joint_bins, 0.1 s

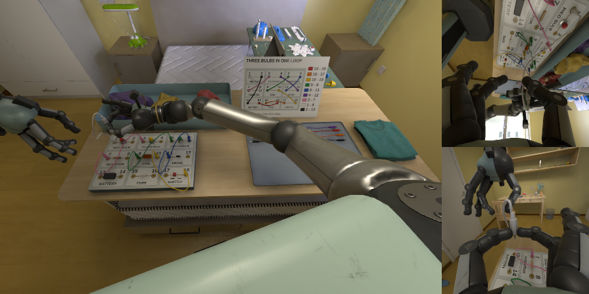R joints 55 17 -64 79 -24 24 141, 598 201 287, 7 100 1, 100 -7 -1, 5, tips 0 -13 129, 23 82 143, 0 9 130, -23 92 138. L joints 123 53 -124 88 -65 45 -55, 563 286 302, -3 -50 -87, 100 -9 1, 24, tips 0 21 145, 23 -70 146, 0 -21 147, -23 -70 146. Torso joints 768. Base. Head -19 54. Camera 125 -22 685, 55 -19 -81, -32 -95 0

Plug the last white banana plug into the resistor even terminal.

127 127 124 134 133 122 130 0 128 128 128 128 128 128 128 128 128 128 128 128 128 128 128 128 128 128 128 49 128 128 128 128 128 128 128 128 128 128 128 128 128 128 128 128 128 128
